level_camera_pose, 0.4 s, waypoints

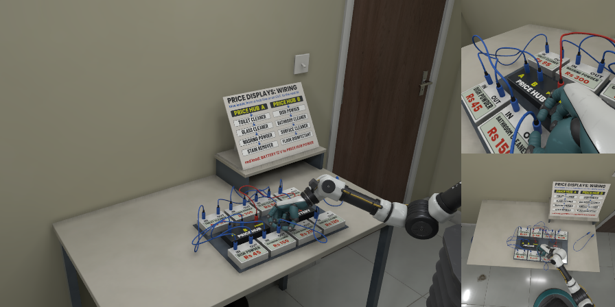R 176 859 1236, -32 75 -58, -88 -2 47, 7, tips 18 31 107, 18 61 108, 6 45 63, -10 43 56, -22 42 51. Base. Camera 899, 1 42 91, 100 -2 0
R544715559468575442412498547007t500500500i500500500m500500500r500500500l500500500 B500500500

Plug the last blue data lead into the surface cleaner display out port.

R544714560468575442412498547010t499499499i499503500m500499510r500498507l500498506
